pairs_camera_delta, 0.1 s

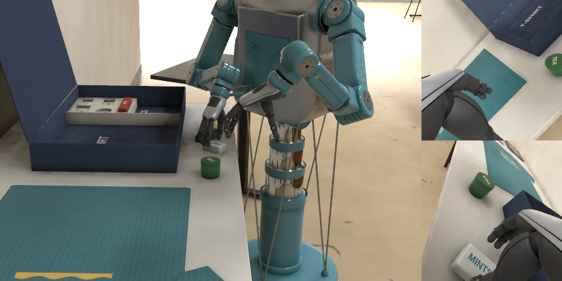R 8 -4 1893, -2 94 34, -52 28 -80, 59, tips 15 10 124, 21 84 125, 4 84 125. L 105 -20 1475, -2 94 34, 100 5 -7, 96, tips 15 12 123, 21 -106 124, 4 -106 125. Base. Camera 690, 2 -94 -34

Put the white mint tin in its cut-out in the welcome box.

R: position x=+0 y=+13 z=+5 thumb thumb_x=+0 thumb_y=+0 thumb_z=+0 index index_x=+0 index_y=+0 index_z=+0 middle middle_x=+0 middle_y=+0 middle_z=+0 | L: position x=+0 y=+0 z=+0 | base forward=+0 left=+0 turn_left=+0.0
